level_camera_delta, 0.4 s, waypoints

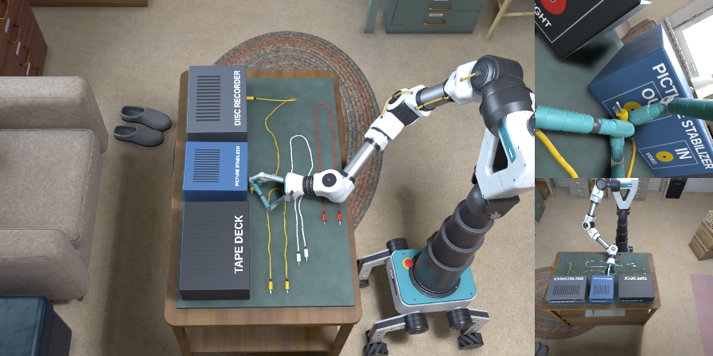R -32 1752 982, -94 32 13, -5 -49 87, 4, tips 0 5 161, 11 5 168, -6 -5 168. Base. Camera 1785, 2 86 50, 100 -2 0

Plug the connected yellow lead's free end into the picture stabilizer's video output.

R536500507500497490496t500498503i489495494m512502494 B500501500
